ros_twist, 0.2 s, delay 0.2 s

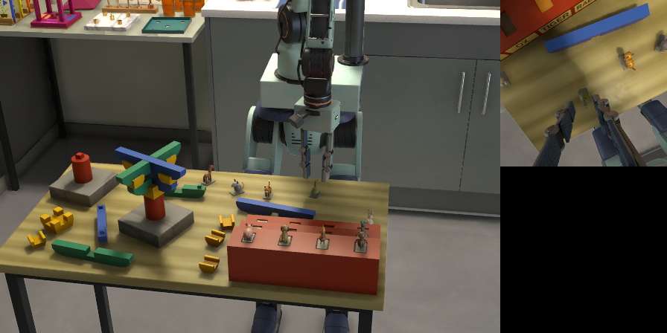R 350 77 70, 0 0 -100, -25 -97 0, 36. Base. Camera 1847 224 927, -85 -18 -49, -19 98 -3

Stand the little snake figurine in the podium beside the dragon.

twist: {linear: {x: -0.001, y: 0.001, z: -0.015}, angular: {x: -0.01, y: 0.00, z: 0.04}}
gripper: {position: 0.000}
cmd_vel: {linear: {x: 0.000, y: 0.000}, angular: {z: 0.00}}
